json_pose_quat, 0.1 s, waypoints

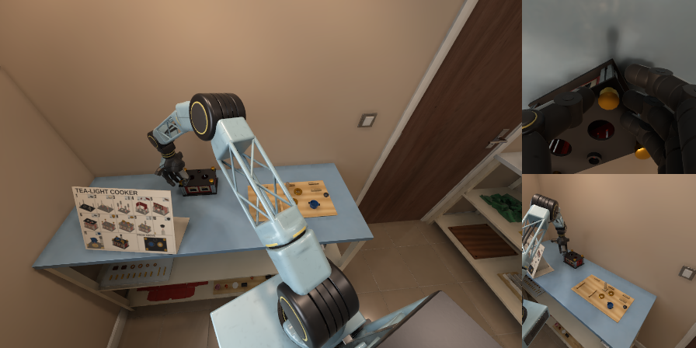R 851 212 996, 0 -1 -100, 82 58 -1, 30, tips 0 -28 176, 30 25 178, 0 25 178, -30 25 178. Base. Camera 13 166 1758, 63 -33 -70, -46 -89 0
{"arm": {"position": [0.851, 0.212, 0.996], "rotation": [0.000, 0.459, 0.888, -0.004], "gripper": 0.030, "thumb": [0.000, -0.028, 0.176], "index": [0.030, 0.025, 0.178], "middle": [0.000, 0.025, 0.178], "ring": [-0.030, 0.025, 0.178]}, "base": [0.000, 0.000, 0.000]}

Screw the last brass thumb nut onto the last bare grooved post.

{"arm": {"position": [0.851, 0.212, 0.997], "rotation": [0.002, 0.180, 0.984, -0.004], "index": [0.030, 0.024, 0.177], "middle": [0.000, 0.026, 0.179], "ring": [-0.030, 0.024, 0.178]}, "base": [0.000, 0.000, -0.001]}
